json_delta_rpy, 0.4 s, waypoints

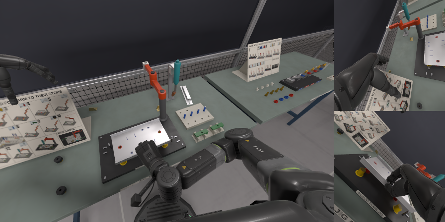R 316 57 94, 48 14 -87, 74 46 48, 0, tips 18 43 122, 21 55 126, 5 52 125, -13 50 121, -27 51 109. L 451 363 371, 0 0 -100, -82 57 0, 96, tips 15 12 123, 21 -106 124, 4 -106 125, -13 -107 122, -28 -104 102. Base. Head -9 47. Camera 71 -10 614, 67 -11 -73, -15 -99 0

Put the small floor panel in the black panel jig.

{"right": {"position": {"x": 0.9, "y": -0.1, "z": -0.8}, "rotation": {"roll": 0.4, "pitch": -0.5, "yaw": -0.5}, "thumb": {"thumb_x": -4.3, "thumb_y": 32.0, "thumb_z": -18.0}, "index": {"index_x": -2.7, "index_y": -29.1, "index_z": -16.3}, "middle": {"middle_x": -0.4, "middle_y": -10.4, "middle_z": -6.2}, "ring": {"ring_x": 1.6, "ring_y": -5.8, "ring_z": -2.1}, "little": {"little_x": 0.1, "little_y": 0.0, "little_z": 0.0}}, "left": {"position": {"x": -0.1, "y": 0.0, "z": 0.0}, "rotation": {"roll": 0.1, "pitch": 0.0, "yaw": 0.0}}}
